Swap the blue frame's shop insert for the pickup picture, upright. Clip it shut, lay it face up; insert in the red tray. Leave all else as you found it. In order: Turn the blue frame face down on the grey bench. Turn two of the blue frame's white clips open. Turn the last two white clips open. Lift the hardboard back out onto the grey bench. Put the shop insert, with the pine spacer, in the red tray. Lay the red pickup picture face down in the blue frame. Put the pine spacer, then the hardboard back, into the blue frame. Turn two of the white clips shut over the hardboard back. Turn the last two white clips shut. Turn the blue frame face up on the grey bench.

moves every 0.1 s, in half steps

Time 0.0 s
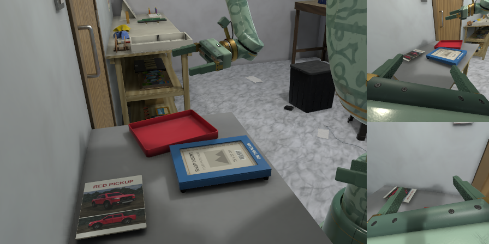C526 R493557472408507462462478590110e537490526 L561578365422506562559538571110e673557345

hold
B499499499
B498496497
B496491494
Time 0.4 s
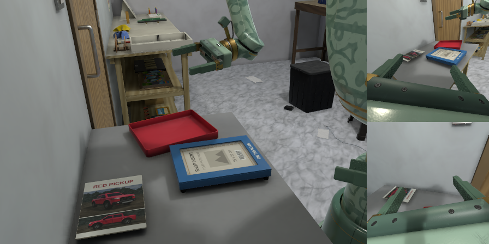C526 R493557473408507463462477590110e537490527 L561578366422506562560538571110e673557345

B493486491
B491482488
B489479485
B487476482
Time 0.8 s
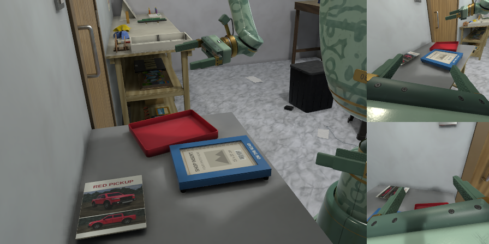C526 R495557485406507466465478591110e540490538 L559578376424506565562538569110e670557352

B485472480
B484469478
B482467476
B481465475
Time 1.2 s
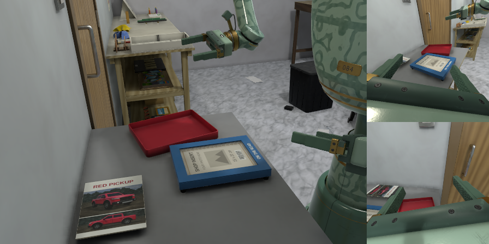C526 R499557512404507473472478593110e548490558 L555578398429507570567538564110e665557363

B481464474
B481463473
B480463473
B480463474
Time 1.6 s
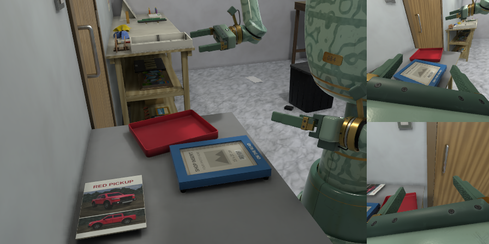C526 R506557536402507480479478595110e559490582 L553578419434507575571538559110e659557378

B480464474
B481465475
B483466476
B484469478
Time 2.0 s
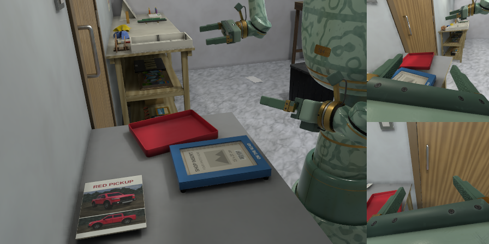C526 R515557565401507488487478597110e571490603 L553578444441507580576538553110e656557392

B485472480
B487475482
B489478485
B491482487
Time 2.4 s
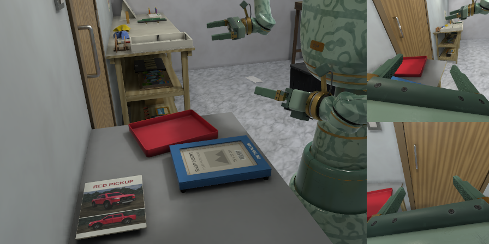C526 R523557582400507493492478597110e580490618 L553578459445507583579538549110e653557403

L499500498 B493486490
B495491493
B497495497
hold
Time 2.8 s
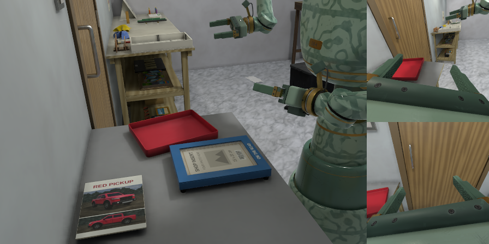C526 R525557587400507495493478597110e584490624 L554578464447507584580538548110e653557407

hold
hold
hold
hold
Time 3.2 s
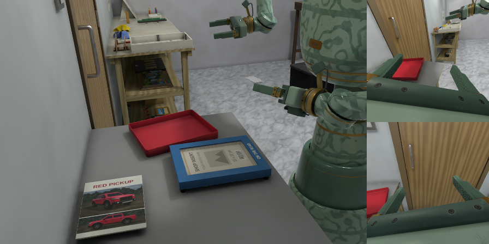C526 R525557587400507495493478597110e584490624 L554578464447507584580538548110e653557407

R500504500 L500504500e498502492
R500516500e497516499 L500516500e494508476
R500530500e496530500 L500530500e492520468
R499544498e497544499 L500544500e490530472
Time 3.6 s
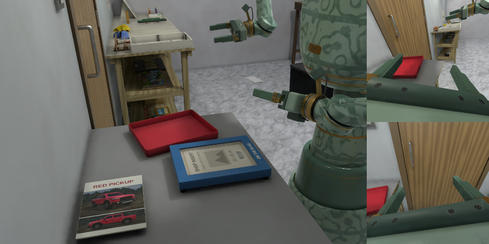C526 R525562587400507495493478597110e584494624 L554583464446507584580538548110e652559403

R499550498e499550498 L500550500e491536478
R500548500e495546498 L500548500e493536483
R500542500e492540498 L502542499e494536485
R502540499e490538498 L500540500e495536487
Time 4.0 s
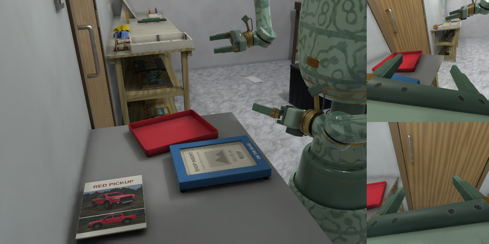C526 R525573587400507495493478597110e583505624 L554594464446507584580537548110e650566399

R500540500e490538498 L500540500e493536488
R500540500e490538498 L500538500e495534487
R500532500e487530498 L500532500e496532484
R502518499e485516497 L500518500e497524481
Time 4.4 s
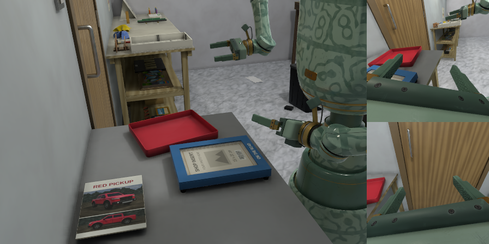C526 R525580587400507495493478597110e581513623 L554602464446507584580538548110e649574397

R500502500 Le498510488
hold
L502498499
hold
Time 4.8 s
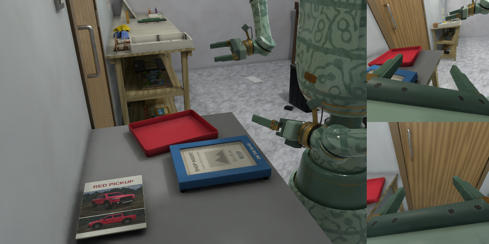C526 R525580587400507495493478597110e580513623 L554601464447507584580538548110e648575395

hold
E508497
E530490
E563479
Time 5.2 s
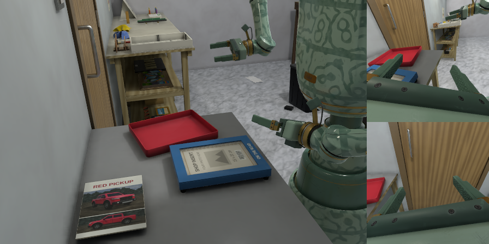C526 R525580587400507495493478597110e580513623 L554602464447507584580538548110e648575395

E596467
E621458
E632455
E628456
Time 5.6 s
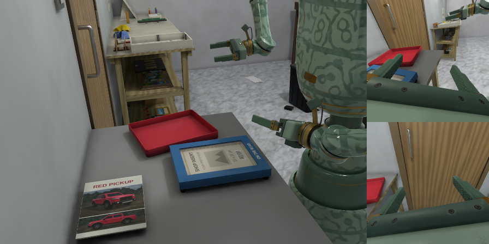C526 R525580587400507495493478597110e580513623 L554602464447507584580537548110e648575395

E608463
E575474
hold
hold
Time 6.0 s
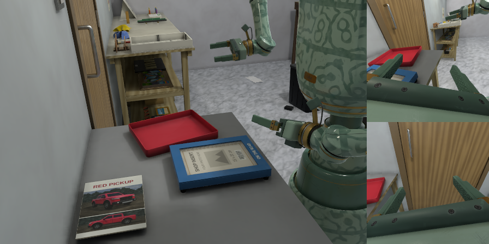C526 R525580587400507495493478597110e580513623 L554602464447507584580537548110e648575395

hold
hold
hold
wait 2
R500500491508492506491 L498500495489500504492
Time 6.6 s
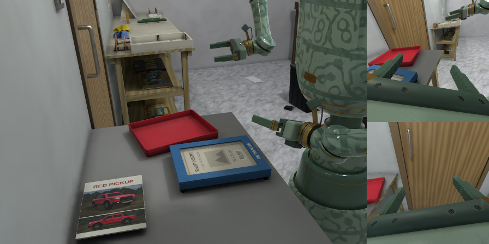C526 R525580587400506494493477597110e580513623 L554602464446507584579538547110e648575395

R497498481520484515465 L497500488474502510470
R493496466535472529500 L493500475453504518500
R491494452548460541472 L490498463434504526478
R492496444554454546500 L491496457427506531500e483458435
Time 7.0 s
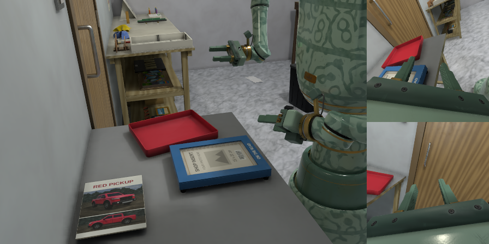C526 R523580578405488470481447583049e583520623 L552602458446531578572564525059e645569383

R495498443555456548481 L490494454425510532487e501480474
R497498442555458553500 L489494451421514531500e502494495
R496498439554460561494 L485494445419518530500
R495498437548466569500 L485492441418524527500
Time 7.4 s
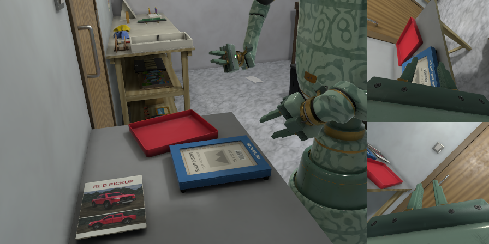C526 R523579567425473439488416553024e586529622 L550600449444555561557580481046e644566379

R494500434543472576500 L485490439419532525500
R497500433536478582500 L487488440421538524500
R497500433532484586500 L487486440424542523500
R495502432527494588500 L486484442428546525500
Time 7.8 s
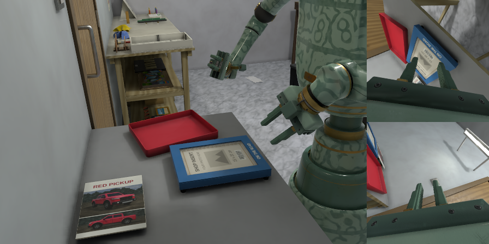C526 R521580551463456418544414527024e586547614 L547597434444575535524555420046e636561372

R491504431522504588500e471568448 L486484443431552527500
R488504427520514588500e472558449 L489488456434554530500
R487506424521522586500 L494494473435552533500
R487508424526530584500 L503504497436548537500
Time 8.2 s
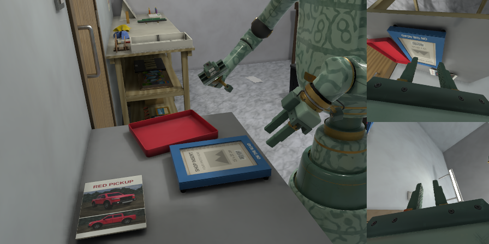C526 R518581535485452414590457508024e580561603 L545595426436574520480509402046e633554365

R483510425533534580500 L511510516438546542500
R482512427539536576500 L515514531436544546500
R481514428547534573500 L516516538433540547500
R480516432555528568500 L516516538431532548500
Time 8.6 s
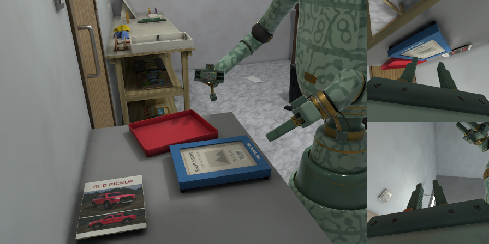C526 R514584519485471405597516480024e580565598 L548599432418556510458453422046e639559371

R481520435561522566500 L514514537430526550500
R484522438566514564500 L514510537428520549500e524538550
R486520443572506560500 L515508535427514551500e514536548
R488520447573494558500 L516506533429512552500e506534546
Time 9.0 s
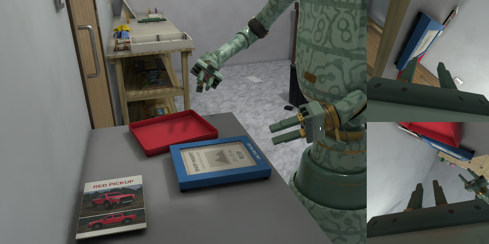C526 R510589506482512402575566494024e576561601 L551602440403525500476409466046e644568382

R489522449572482556500 L516504533433510547500e497532540
R490520454573472552500 L512502527449508537500
R491520461573466548500e396426483 L507500518467506525500
R492518468570464544500e408442461 L505500509483502514500
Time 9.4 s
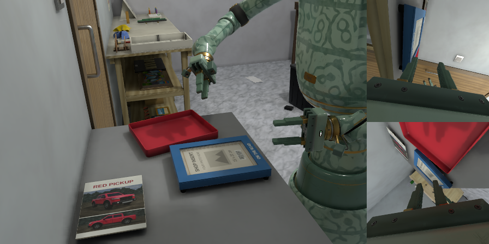C526 R508593496490555417541578547024e556547600 L553603445400501500499400499046e643573388

R491516472567464541500e418458448
R487510479554470532500
R489506486536480522500
R496504494519490511500
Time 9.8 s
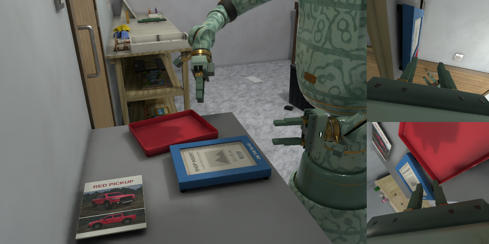C526 R506595492490578438514563577024e542540591 L554603445400500500500400500046e643573389

hold
R502500501502500501500
R500498500
hold
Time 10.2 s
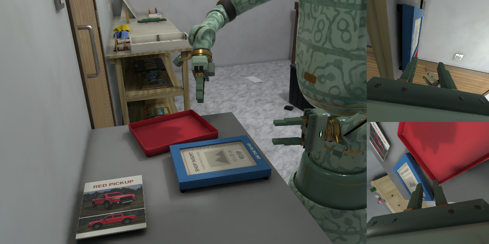C526 R506595492489579440514561578024e541539590 L554603445400500500500400500046e643573389

hold
hold
L494508499501498498497
L486522498501494494494
L475540498501486487500
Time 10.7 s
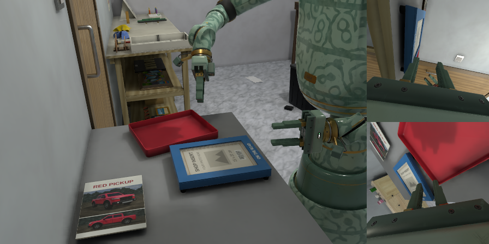C526 R506595492489579439514561578024e541539590 L552605445400502498498400500040e643574390

L467554496502480481500
L460552496502482481500
L459542495500486485500
L463524495501492492500
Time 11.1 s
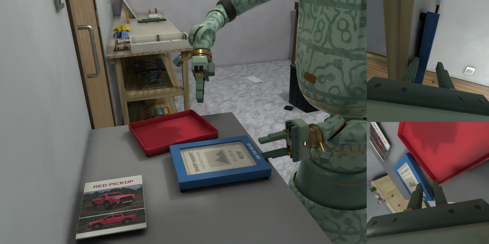C526 R506595492489579439514561578024e541539590 L544615444402514485486401498040e639580400

L469510495
L475506493501500498500
L483504495498500499461
L491504496497500507500
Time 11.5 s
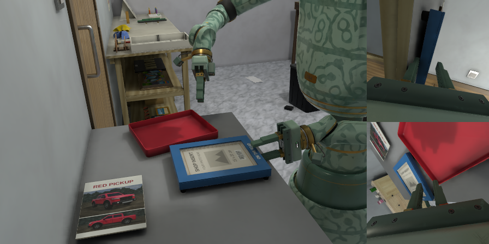C526 R506595492489579439514562578024e541539590 L539616444402516485484401497034e637581401

L495500498497500516500
L502492501498500519500
L505492502496500518500
L505494502497500512500
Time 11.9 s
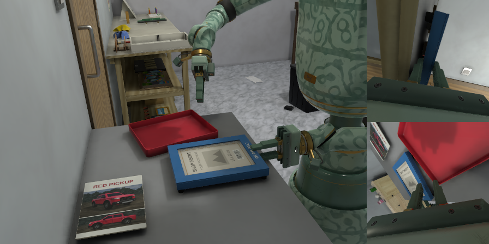C526 R506595492489579439514561578024e541539590 L539617443401504484496400499023e635582403

L502494501497500507500
L502486501494500508500
L503476499484500511500
L508462497464500508500
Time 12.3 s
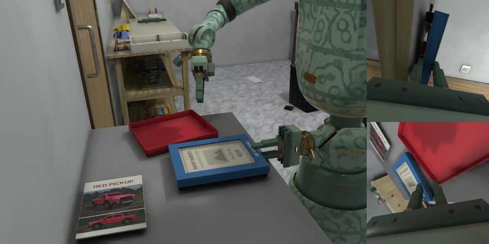C526 R506595492489579439514561578024e541539590 L539615443401502484498400504023e636582403

L512450492445500502500e502490475
L516442483434498497500e505484465
L516444474429498497500
L517450466429500497500
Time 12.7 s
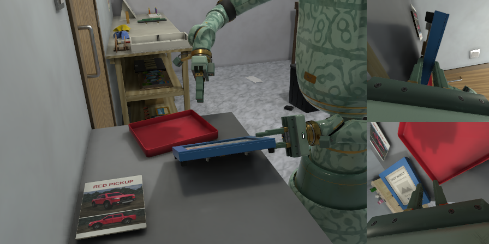C526 R506595492489579439514562578024e541539590 L542605440401501484491413548023e638578395

L520456461427500496500
L520464459427498496500
L521472463427498496500
L518480469428500495500e498476464
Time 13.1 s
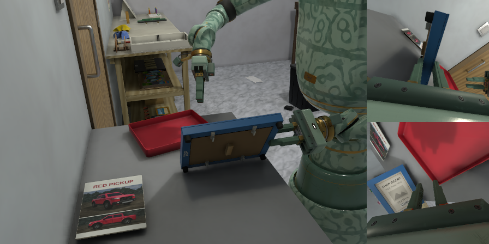C526 R506595492489579439514561578024e541539590 L547599432401501484485451586023e640572385

L518486475428500495500e496478470
L515490485428500495500e496486483
L515494496428500495500e496494494
L514496508427500496500e493504501
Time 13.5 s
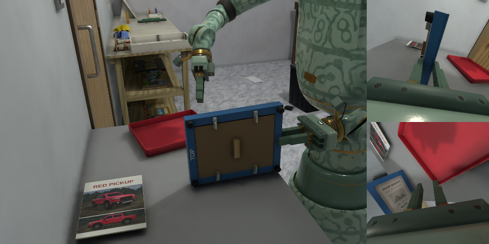C526 R506595492489579439514561578024e541539590 L550598428401502484484504599023e640568380

L510498517426500498500e491512511
L508508527429500497500e488518521
L509516534430500495500e486522527
L509522539428500495500
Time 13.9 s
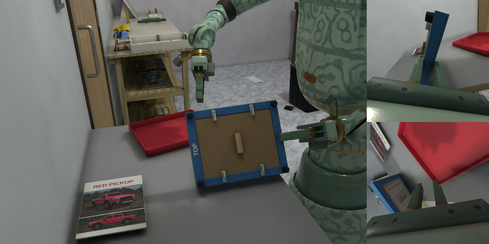C526 R506595492489579439514561578024e541539590 L552600433401500484487556582023e638571384

L508528541429500497500
L507536538429500497500
L510542533430498495500
L511546525428498495500
